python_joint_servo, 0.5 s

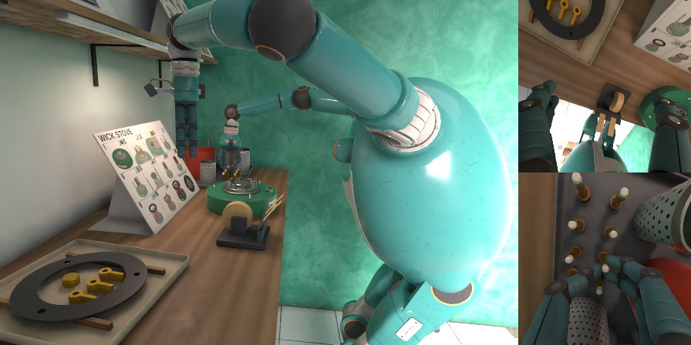R joints 104 58 -99 52 114 -70 -15, 647 -350 59, 5 7 -100, 90 44 8, 1, tips 0 -10 145, 12 10 146, -12 6 145. L joints 128 80 -94 96 -67 91 -19, 501 287 263, 1 0 -100, 50 -87 1, 126, tips 0 75 145, 12 -74 147, -12 -74 147. Torso joints 434. Base. Camera 148 945 386, 26 -94 -24, -96 -27 4
right.servo_j([1.813, 1.017, -1.731, 0.902, 1.996, -1.229, -0.262])
right.gripper.move(0.001)
right.move_thumb(0.000, -0.010, 0.145)
right.move_index(0.012, 0.010, 0.146)
right.move_middle(-0.012, 0.006, 0.145)
left.servo_j([2.236, 1.392, -1.641, 1.668, -1.175, 1.595, -0.334])
left.gripper.move(0.126)
left.move_thumb(0.000, 0.075, 0.145)
left.move_index(0.012, -0.074, 0.147)
left.move_middle(-0.012, -0.074, 0.147)
torso.move(0.434)
base.move(0.000, 0.000, 0.000)

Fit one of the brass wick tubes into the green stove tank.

right.servo_j([1.957, 1.092, -1.734, 1.124, 1.974, -1.309, -0.261])
right.gripper.move(0.000)
right.move_thumb(0.000, -0.007, 0.143)
right.move_index(0.012, 0.006, 0.145)
right.move_middle(-0.012, 0.006, 0.146)
